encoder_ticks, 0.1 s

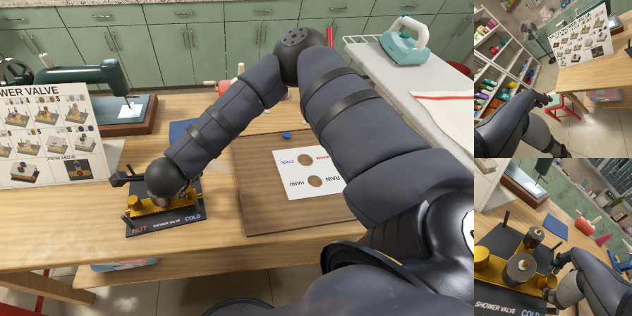R joints 97 20 -119 117 54 -88 133, 471 -79 81, 0 0 -100, 88 -47 0, 34, tips 15 22 124, 24 70 125, 7 72 126, -10 40 60, -21 40 55. L joints -38 62 86 134 85 -104 23, 291 466 313, 0 0 -100, -98 -18 0, 96, tips 15 12 123, 21 -106 124, 4 -106 125, -13 -107 122, -28 -104 102. Torso joints 648. Base. Head -30 50. Camera 117 -39 595, 56 -32 -77, -50 -87 0
3149,2271,697,3377,2662,1052,3556,34,15,22,124,24,70,125,7,72,126,-10,40,60,-21,40,55,1619,2755,3025,3567,3019,864,2311,96,15,12,123,21,-106,124,4,-106,125,-13,-107,122,-28,-104,102,648,0,0,2048,1706,2617

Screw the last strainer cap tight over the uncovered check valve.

3185,2348,650,3440,2547,1218,3361,33,16,23,124,24,70,125,6,71,125,-10,41,62,-21,40,56,1620,2758,3028,3566,3021,861,2312,96,15,12,123,21,-106,124,4,-106,125,-13,-107,122,-28,-104,102,646,0,0,2048,1706,2617
